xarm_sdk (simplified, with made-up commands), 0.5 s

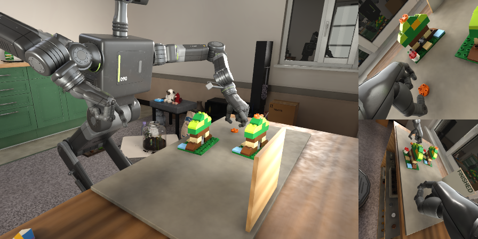R 342 -328 889, 1 0 -100, 57 82 0, 0, tips 33 78 94, 29 110 121, 5 41 64, -10 37 59, -22 38 55. L 505 218 778, 0 0 -100, -95 32 0, 24, tips 16 -20 106, 16 -75 108, 6 -43 74, -10 -40 66, -21 -39 59. Base. Camera 880 -691 1117, -57 76 -31, 80 60 1
right.set_servo_cartesian([342.2, -328.3, 889.4, 180.0, 0.5, 145.3])
right.set_gripper_position(0)
right.move_thumb(32.8, 77.8, 94.1)
right.move_index(29.0, 110.1, 121.3)
right.move_middle(5.3, 40.6, 64.4)
right.move_ring(-9.5, 37.3, 59.2)
right.move_little(-22.1, 37.6, 54.9)
left.set_servo_cartesian([505.0, 218.3, 777.8, -180.0, 0.1, -108.8])
left.set_gripper_position(213)
left.move_thumb(16.3, -20.4, 106.1)
left.move_index(16.1, -75.5, 108.2)
left.move_middle(5.6, -43.4, 73.9)
left.move_ring(-9.9, -40.1, 66.1)
left.move_little(-21.4, -38.6, 59.3)
base.move(0.0, 0.0, 0.0)

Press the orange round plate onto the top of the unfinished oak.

right.set_servo_cartesian([342.2, -328.2, 889.4, 179.9, 0.5, 145.3])
right.move_thumb(32.8, 77.7, 94.1)
right.move_index(29.2, 109.4, 120.9)
right.move_middle(5.3, 40.6, 64.3)
right.move_ring(-9.6, 37.4, 59.0)
right.move_little(-22.0, 37.6, 54.9)
left.set_servo_cartesian([504.7, 218.6, 754.7, -180.0, 0.1, -103.0])
left.set_gripper_position(236)
left.move_thumb(16.1, -17.6, 106.3)
left.move_index(15.8, -76.4, 108.2)
left.move_middle(5.5, -43.5, 74.3)
left.move_ring(-10.0, -40.3, 66.6)
left.move_little(-21.2, -38.5, 59.5)
base.move(0.0, -0.1, 0.0)
